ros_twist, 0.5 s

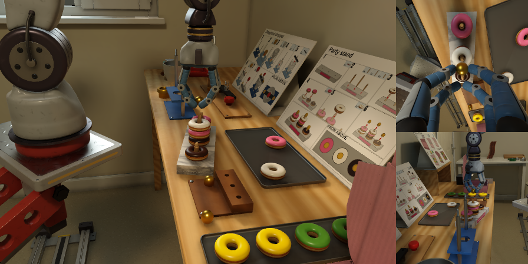R 566 -212 156, 0 0 -100, 56 -83 0, 20, tips 19 -17 147, 18 18 147, -18 8 145, -18 -10 145. Base. Camera -20 -662 402, 72 56 -41, 62 -79 2

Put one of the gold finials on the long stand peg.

twist: {linear: {x: 0.012, y: 0.004, z: -0.064}, angular: {x: 0.00, y: 0.00, z: 0.00}}
gripper: {position: 0.005}
thumb: {thumb_x: 0.000, thumb_y: 0.003, thumb_z: -0.002}
index: {index_x: 0.000, index_y: -0.007, index_z: -0.002}
middle: {middle_x: 0.000, middle_y: -0.005, middle_z: -0.002}
ring: {ring_x: 0.000, ring_y: 0.005, ring_z: -0.002}
cmd_vel: {linear: {x: 0.000, y: 0.000}, angular: {z: 0.000}}
